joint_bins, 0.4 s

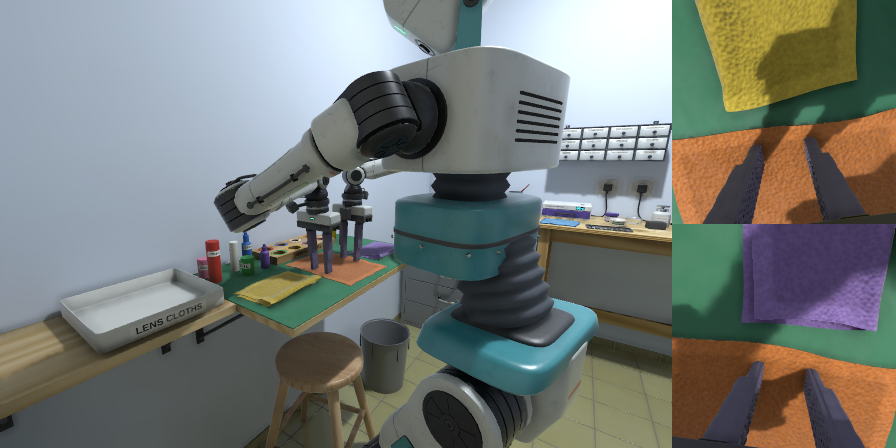R joints 83 24 -100 88 86 -73 -38, 476 -78 17, -1 7 -100, -98 -21 0, 43. L joints 59 22 -71 94 63 -94 -12, 448 57 17, 1 -7 -100, 98 21 0, 43. Torso joints 324. Base. Camera -274 572 336, 77 -61 -21, -62 -78 -1

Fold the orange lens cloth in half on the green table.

128 127 124 126 129 132 127 85 126 128 127 126 126 130 127 86 129 128 128 128
